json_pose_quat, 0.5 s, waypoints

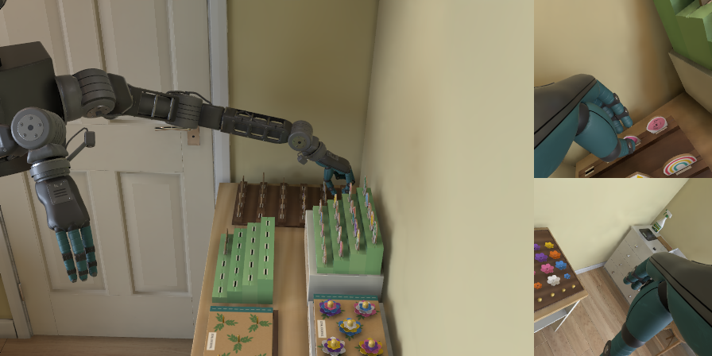R 611 69 463, 0 0 -100, 100 0 0, 96, tips 15 -12 123, 21 106 124, 4 106 125, -13 107 122. L 201 922 100, 6 10 -99, -52 -85 -12, 15, tips 15 -32 124, 24 -62 125, 6 -62 126, -10 -40 66. Base. Camera 1518 -62 1151, -74 41 -53, 48 88 1
{"right": {"position": [0.611, 0.069, 0.463], "rotation": [0.000, 0.707, 0.707, 0.000], "gripper": 0.096, "thumb": [0.015, -0.012, 0.123], "index": [0.021, 0.106, 0.124], "middle": [0.004, 0.106, 0.125], "ring": [-0.013, 0.107, 0.122]}, "left": {"position": [0.201, 0.922, 0.100], "rotation": [0.059, -0.961, 0.270, -0.014], "gripper": 0.015, "thumb": [0.015, -0.032, 0.124], "index": [0.024, -0.062, 0.125], "middle": [0.006, -0.062, 0.126], "ring": [-0.010, -0.040, 0.066]}, "base": [0.000, 0.000, 0.000]}

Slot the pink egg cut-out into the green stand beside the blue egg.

{"left": {"position": [0.199, 0.958, 0.092], "rotation": [0.060, -0.961, 0.270, -0.012], "ring": [-0.010, -0.041, 0.065]}}
